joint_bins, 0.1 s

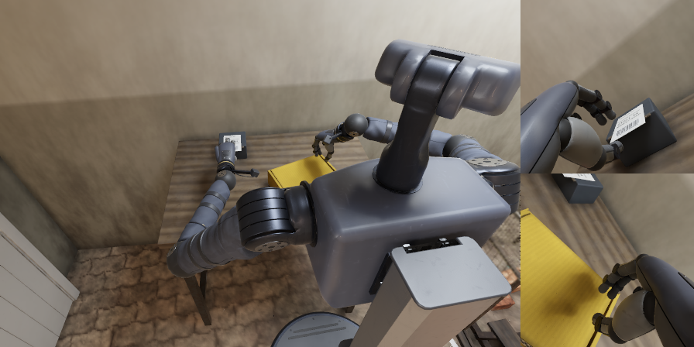R joints 61 35 -71 106 43 -69 43, 554 -68 126, 1 1 -100, 90 43 2, 28, tips 15 26 124, 24 69 125, 6 69 125, -10 40 66, -21 39 59. L joints 18 40 -31 94 -32 -22 77, 663 273 111, 74 -6 -67, -67 6 -74, 30, tips 15 -24 124, 24 -69 125, 6 -69 125, -10 -40 66, -22 -39 60. Torso joints 768. Base. Camera -278 274 873, 72 -9 -69, -16 -99 -4

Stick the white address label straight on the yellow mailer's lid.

128 128 128 128 128 128 128 79 128 128 128 128 128 128 128 128 128 128 128 128 128 128 128 122 117 140 122 111 138 132 80 128 128 128 128 128 128 128 128 128 128 128 128 128 128 128 128 128 128 128
